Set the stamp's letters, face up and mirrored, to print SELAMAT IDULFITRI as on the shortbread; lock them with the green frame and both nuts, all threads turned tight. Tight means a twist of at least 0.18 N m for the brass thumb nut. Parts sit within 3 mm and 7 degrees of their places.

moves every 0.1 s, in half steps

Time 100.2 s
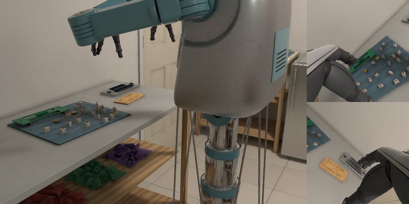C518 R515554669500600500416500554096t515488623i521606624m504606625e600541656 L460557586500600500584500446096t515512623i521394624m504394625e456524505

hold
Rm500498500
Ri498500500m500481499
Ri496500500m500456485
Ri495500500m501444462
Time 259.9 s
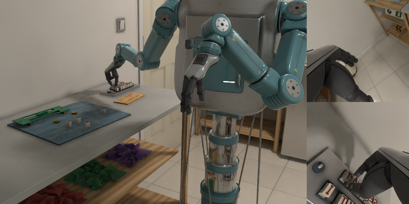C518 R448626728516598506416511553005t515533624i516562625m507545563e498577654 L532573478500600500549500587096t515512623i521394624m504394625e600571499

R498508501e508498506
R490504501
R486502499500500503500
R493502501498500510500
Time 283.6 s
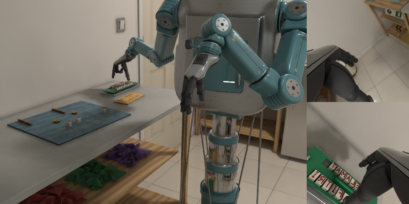C518 R458617734500600499415500552066t515492624i515602625m506543574e515573663 L533573478500600500549500587096t515512623i521394624m504394625e600571499

Rt500496499i501504499
hold
Ri500504499
hold
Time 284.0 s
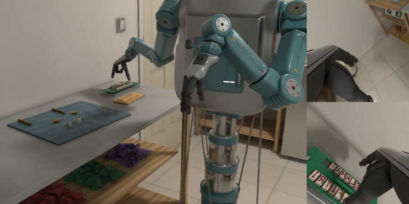C518 R458617734500600499415500552071t515488623i516605624m506543574e515573663 L533573478500600500549500587096t515512623i521394624m504394625e600571499

hold
R493500482500492500500t500502501i500498501
R483500462500484500500t500508501i500492501e500518482
R473500434500476500500t500511501i500488501e501528470
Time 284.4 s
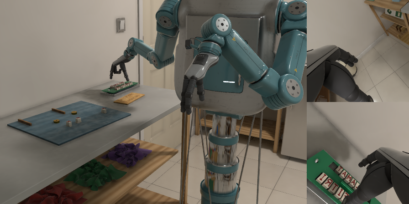C518 R455617728500600499411500545065t515491624i516599625m506543574e515575661 L533573478500600500549500587096t515512623i521394624m504394625e600571498

R464500412500468500500t500513501i500488500e504532465
R456500396500460500500i499488491e503530463
R451500384500456500500t500505499i500488485e500528463
R449500378500456500500t500501497i501489483e497524466
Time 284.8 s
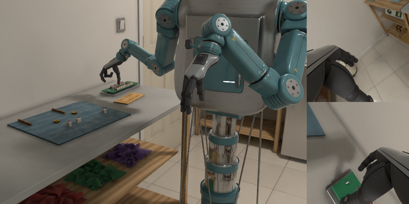C518 R445617705500600500401500517044t516503625i516581614m506543574e516582653 L532573478500600500549500587096t515512623i521394624m504394625e600571498

R449502378497454500500t500505494i501490490e494522468
R449500378497454500500t500510486i500495496e487518472
R449500378498454501500t500511483i500497499e484514475
R448500381500454500500t500510487i500497500e479510476
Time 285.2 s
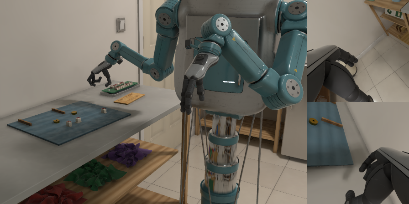C518 R434617679500600500401500483029t516515610i516574608m506543574e513586646 L532573478500600500549500587096t515512623i521394624m504394625e600571498

R450502380500454500500t501509494
R448510381498456501500t499500501i500496499
R450520383497456500500t500501499i500499500
R450526383497456500500t500499499i500499500
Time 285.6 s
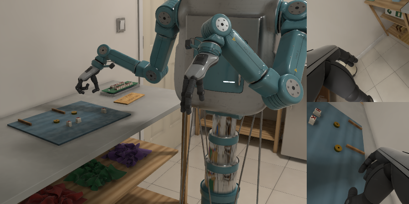C518 R423620653500600500413500451023t516519607i517571607m506543574e507587642 L533573478500600500549500587096t515512623i521394624m504394625e600571499

R451530384498458501500t501504498i501497500m500500499e456502470
R456530396500462500500i500501500m500500501e456502470
R463528413500466500500t500502499i500498499m500500499e461498476
R474524438498476501500t500501500i499502500m500500501
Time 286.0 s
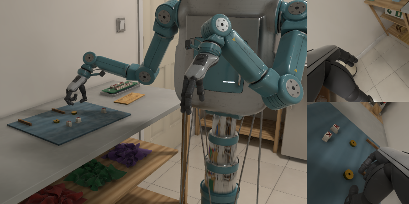C518 R414627632500600500429500429020t516522606i517570607m506543574e498587636 L532573478500600500549500587096t515512623i521394624m504394625e600571498

R483520462498486501500
R494512481
R498504494500498500500
R500500500
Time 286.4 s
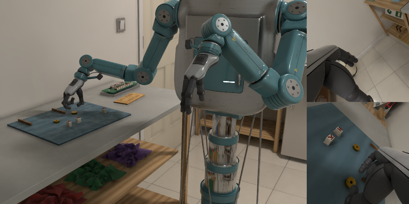C518 R413629628500600500432500426020t516522606i517571607m506543574e495587634 L533573478500600500549500587096t515512623i521394624m504394625e600571499

hold
R501504502
R498520501
R498538501
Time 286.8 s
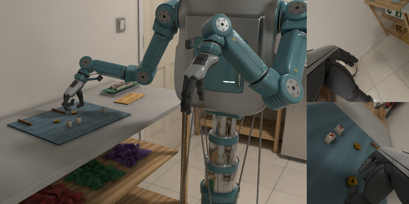C518 R413632629500600500432500426020t516522606i517571607m506543574e495587634 L533573478500600500549500587096t515512623i521394624m504394625e600571499

R498534501
R500520500
R500508500
hold
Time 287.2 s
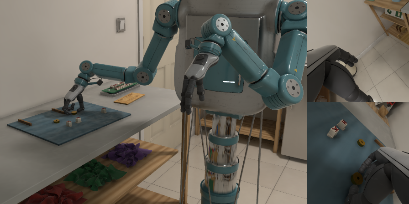C518 R413636629500600500432500426020t516522606i517571607m506543574e495587633 L533573478500600500549500587096t515512623i521394624m504394625e600571499

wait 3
Rt501505500i501495500
Rt501510500i501490500
Rt500502500i500498500m500500499
Ri500499500m500501500
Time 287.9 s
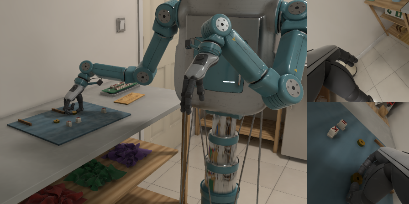C518 R413636629500600500432500426011t517528606i517565608m506543574e495587633 L533573478500600500549500587096t515512623i521394624m504394625e600571499

Ri500498499
Rt500502499i501494498m500500498
Rt501506498i502491497m500500497
Rt501504500i500497501m500500501
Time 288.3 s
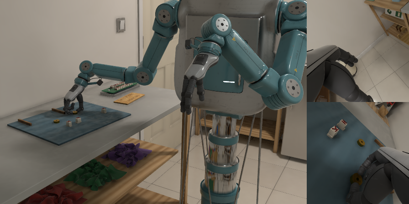C518 R413636629500600500432500426011t517527606i518563607m506544572e495587633 L533573478500600500549500587096t515512623i521394624m504394625e600571499

Rt501501500i500499500m500500501
Rt500504498i500496498m500500499
Rt500508497i501493496m500500497
Rt500507497m500500497
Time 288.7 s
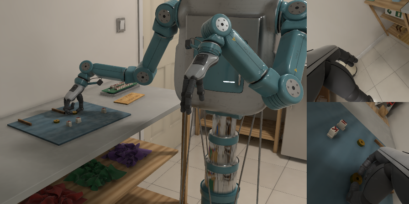C518 R413636629500600500432500426010t517529606i518563607m506544571e495587634 L533573478500600500549500587096t515512623i521394624m504394625e600571499

Rt501508497i502491496m500500497
Rm500500497
Rt500508497m500500497
hold
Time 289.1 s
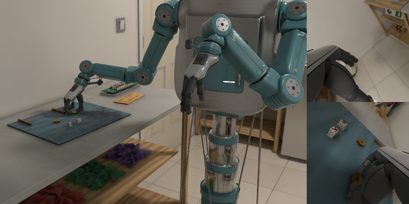C518 R413635629500600500432500426010t518529607i518564608m506544568e495587634 L533573478500600500549500587096t515512623i521394624m504394625e600571499

Ri501490496m500500497
hold
hold
R500472500m500501497
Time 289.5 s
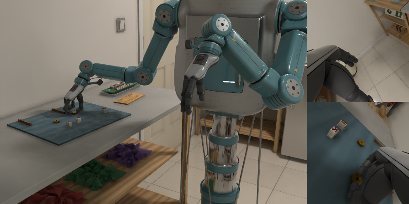C518 R413635629500600500432500426010t517529607i518563608m506544565e495587634 L533573478500600500549500587096t515512623i521394624m504394625e600571498

R500446503
R503448513
R511462528
R518458545500502500500
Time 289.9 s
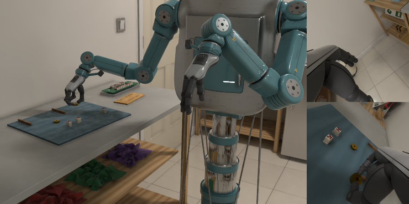C518 R414624633500600500432500427010t517529607i518563608m506545563e496586637 L532573478500600500549500587096t515512623i521394624m504394625e600571499

R525450566500506500500
R532460586500508500500e517490533
R537480602500512500500
R541494610500516500500
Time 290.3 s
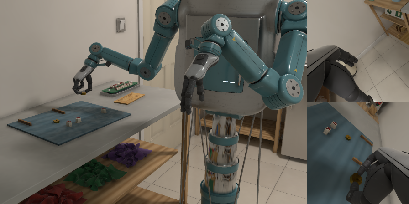C518 R421618652499600500427500432010t517529607i518563608m506545563e500584644 L532573478500600500549500587096t515512623i521394624m504394625e600571499

R542498614500522500500
R541500612500528500500
R541500612500532500500
R541500612502538499500
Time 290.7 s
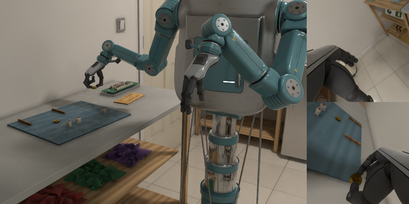C518 R430617677499600499414499449010t517529607i518563608m506545563e506581652 L532573478500600500549500587096t515512623i521394624m504394625e600571499

R544502613502546499500e521490519
R544502613500554500500e519494513
R541504610500558500500
R535514599502558499500
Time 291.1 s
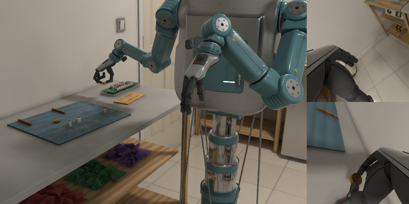C518 R438618698499600499402499482010t517529607i518563608m506545563e510579656 L533573478500600500549500587096t515512623i521394624m504394625e601571499

R529522583502554499500
R521524558502542499500
R513520536503528500500
R506512516503514500500
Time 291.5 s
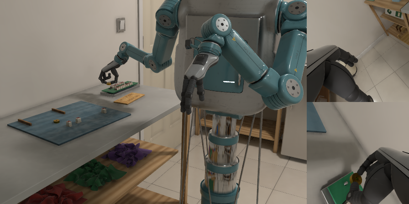C518 R443622712500600500401500513010t517529607i518563608m506545563e512578656 L533573478500600500549500587096t515512623i521394624m504394625e600571499

hold
hold
hold
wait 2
R499504498
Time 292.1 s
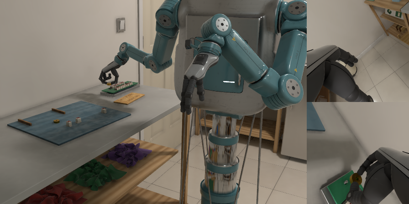C518 R444623712500600500401500515010t517529607i518563608m506545563e512579656 L532573478500600500549500587096t515512623i521394624m504394625e600571499

R497508497
R498510494
R498510494
R499510496
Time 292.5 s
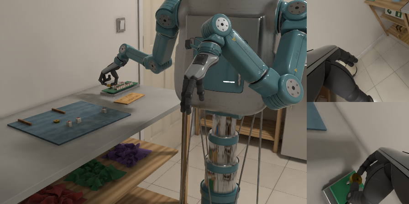C518 R443625711500600500401500515010t517529607i518563608m506545563e512579655 L532573478500600500549500587096t515512623i521394624m504394625e600571499

R499512498
R500512500
R499510498
R500510500
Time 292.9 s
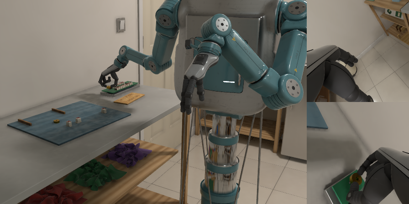C518 R443627711500600500401500515010t517529607i518563608m506545563e512580655 L532573478500600500549500587096t515512623i521394624m504394625e600571499

R500512500
R500510500
R500510500
R500510500
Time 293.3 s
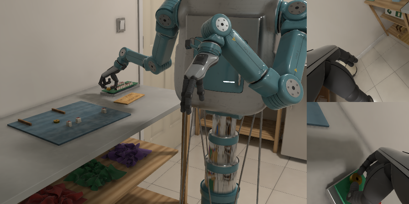C518 R443629711500600500401500515010t517529607i518563608m506545563e511580655 L532573478500600500549500587096t515512623i521394624m504394625e600571499

R500508500
R500506500
R500500500
Rt499507496
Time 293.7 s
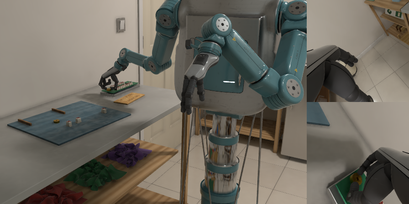C518 R443630711500600500401500515010t517529607i518563608m506545563e511580655 L533573478500600500549500587096t515512623i521394624m504394625e600571499

hold
hold
hold
hold
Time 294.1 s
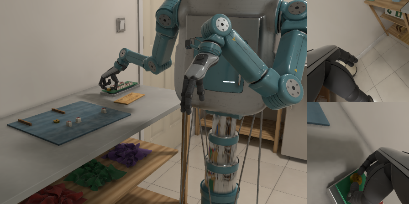C518 R443630711500600500401500515010t517529607i518563608m506545563e511580655 L533573478500600500549500587096t515512623i521394624m504394625e600571499

R500500500499548498500
R503502500499596498500t499506497i502491496e493548427
R502502499500616500500i501492496
R502500499500618500500t500505497
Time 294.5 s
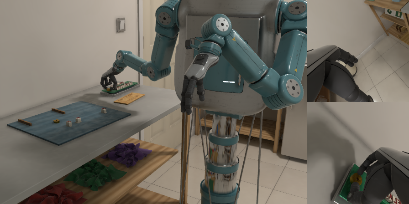C518 R443630711500600499424501565010t516529607i518563608m506545563e509587643 L533573478500600500549500587096t515512623i521394624m504394625e600571499

R504500499500618500500
R504500499500618500500
R503500497500620497500i502493496
R503500497500612497500
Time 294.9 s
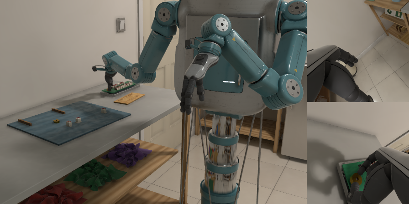C518 R444630711500600499501501600010t517529607i518563608m506545563e490586630 L532573478500600500549500587096t515512623i521394624m504394625e600571499

R502500499502570499500
R502498499502526499500
Ri501491496
Rt500506497
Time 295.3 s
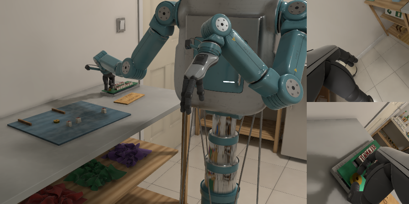C518 R444630711500600499532501595010t516529607i519563608m506545563e483582630 L532573478500600500549500587096t515512623i521394624m504394625e600571499

R500498500500504500500t500504498i500493497
R499498498500524500500t500501499i500498499
R499498498500534500500t500499500i500501500
R499498498500486500500t500498500i501501500
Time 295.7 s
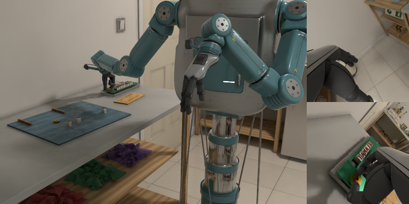C518 R444630710500600499543501590010t516529607i518564608m506545563e479580631 L533573478500600500549500587096t515512623i521394624m504394625e600571499

R500500500500422500500t500497500i500502499
R501502502500388500500i500502500
R498500501501382502500t500499500
R498500501501382502500
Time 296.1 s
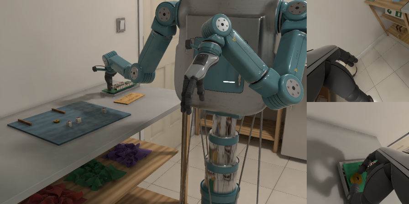C518 R444630710500600499488501599014t516526607i518567608m506545563e494588630 L533573478500600500549500587096t515512623i521394624m504394625e600571498

R498498501498382501500
R500498503498382501500
R500500503498392501500
R500498503500432503500t500501500m500499505
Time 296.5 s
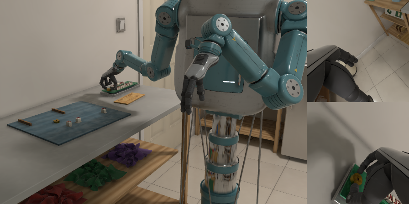C518 R443630711501600500412501547015t516526607i518567608m506545563e511585647 L533573478500600500549500587096t515512623i521394624m504394625e600571499

Ri499500500m500499506
R499500498498496501500t501501500m500500507
Rm500500506
R500500500498496501500t501503500i500497500m500500506
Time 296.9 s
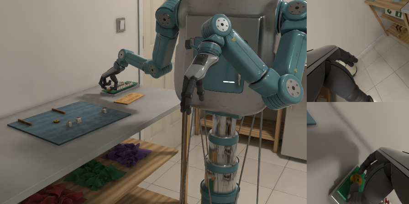C518 R443630711500600500407500537013t517527607i517567608m506544570e512584650 L532573478500600500549500587096t515512623i521394624m504394625e600571499

R500502500500474500500t500501499i500498499
R500502500500464500500t501504498i501496498m500500501
R501502502499514498500t500500499i500499500m500500501e495508488
R502502499499578498500t500503499i500496499m500500499
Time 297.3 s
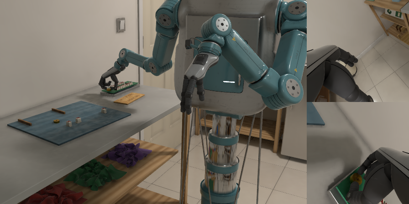C518 R443630711500600499404500530011t518528606i518564607m506544574e512582651 L533573479500600500549500587096t515512623i521394624m504394625e600571498

R500500497500612500500t500506498i501494498m500500497e466544411
R502500499500620500500t501508498i502492497
R502500499500620500500m500500497
R502500499502620499500i501490496m500500497
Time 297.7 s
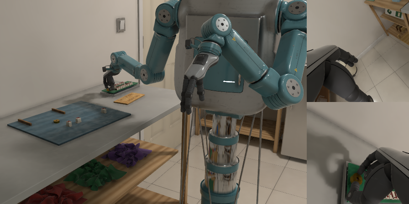C518 R444630711500600498458501591010t517530606i518565608m506544571e500589634 L533573478500600500549500587096t515512623i521394624m504394625e601571499

R502500499500620497500t501508497m500500497
R502500499500610497500m500500497
R502500499503570497500m500500497
hold
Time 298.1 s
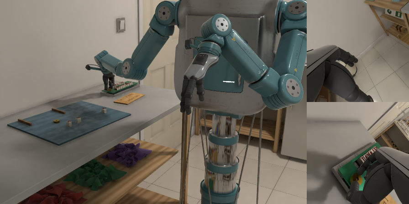C518 R444630710500600499529501596010t518529606i517564608m506544567e482582629 L532573478500600500549500587096t515512623i521394624m504394625e601571499

Rm500500497
R500500500500502500500
Rt500507498i502492496m500501497
hold
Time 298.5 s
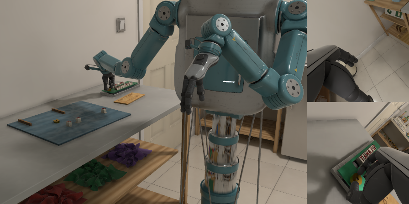C518 R444630710500600499532501595010t518529606i518564608m506544564e482582630 L533573478500600500549500587096t515512623i521394624m504394625e601571499

R502500499500504500500t500505498i501494497
R500502500500524500500t500502499i500498499m500500501
R500502500500536500500t500499500i499500500m500499501
R500502500500486500500t500498500i500502500
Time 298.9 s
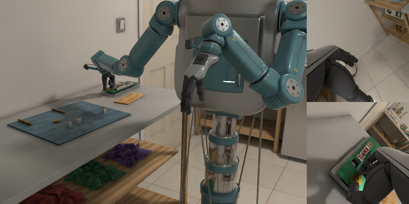C518 R444630710500600499545501589010t518529606i518565608m506544564e479579631 L533573478500600500549500587096t515512623i521394624m504394625e601571499

R501502502500420500500t500497501i500502500
R503500500500388500500t500498500i500502500
R500498500501382502500e595540519
R497498503501382502500
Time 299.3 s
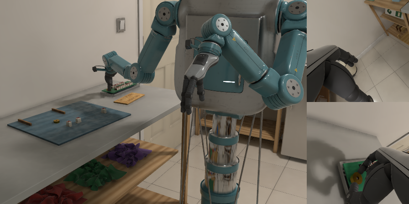C518 R444631710501600499477501597014t518527606i517567609m506544564e494588630 L533573478500600500549500587096t515512623i521394624m504394625e601571499

R498498504500382503500
R498498501500382503500m500500502
R498498501500390503500m500500504e554466588
R500496503500430503500m500500505
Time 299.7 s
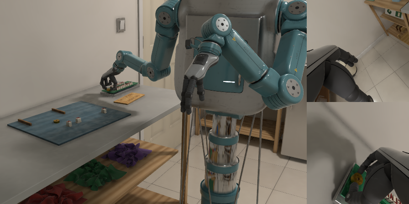C518 R444631711501600500412501547014t518527606i517567609m506544566e511585646 L533573478500600500549500587096t515512623i521394624m504394625e600571499

Rt499500500i500500499m500500506
R499498498498494501500m500500505
Rm500500504
Rm500500503
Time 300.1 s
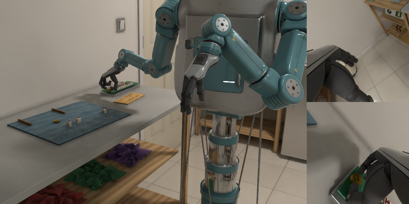C518 R443630711500600499407500536014t517527606i517567608m506544572e511584649 L533573478500600500549500587096t515512623i521394624m504394625e600571499

R500500500500496500500t500503500i500497500
R498502501500476500500t500501500i500499500
R498502501500466500500t500504499i500497499m500500499
R501500502500516500500t500502500i500497500m500500501
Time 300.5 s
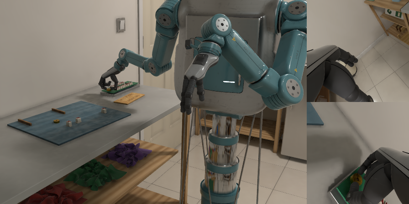C518 R443630711500600499403500523011t517528606i517566608m506544574e511581653 L533573478500600500549500587096t515512623i521394624m504394625e600571499

R501500502502580499500t500502499i500497499m499500500e489540435
R500500497500610500500t501505498i501495498m500500497
R500500497501618502500t501507497i501493496e434532407
R500502500502620499500
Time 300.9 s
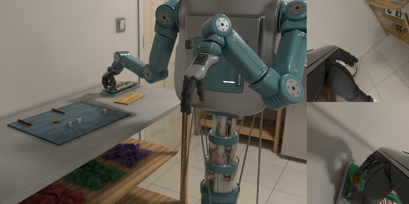C518 R444630711500600499440501580010t517529606i518565608m506544571e505589637 L533573478500600500549500587096t515512623i521394624m504394625e600571498

R500502500502620499500t501508497i502491496m500500497
R499500498502620499500m500500497
R499500498502612499500m500500497
R500500500503570500500m500500497
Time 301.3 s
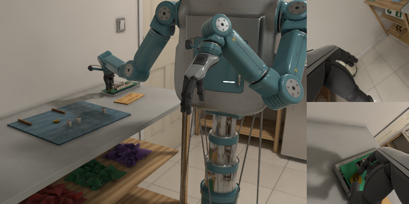C518 R444630710500600499521501598010t517529606i518565608m506544568e484583628 L533573478500600500549500587096t515512623i521394624m504394625e600571499

R498500501503526500500
Ri501491496m500500497
hold
R498500501500504500500t501506498i501493497
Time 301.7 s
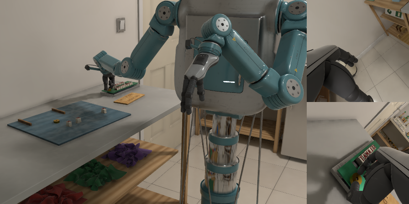C518 R444630710500600500532500595010t517530606i518565608m506544565e481582629 L533573478500600500549500587096t515512623i521394624m504394625e601571499

R498500501500526500500t500502499i500498499m500500501
R498502501500536500500t500499500i501500500
R500502503500486500500t500498500i500502500
R500502503500422500500
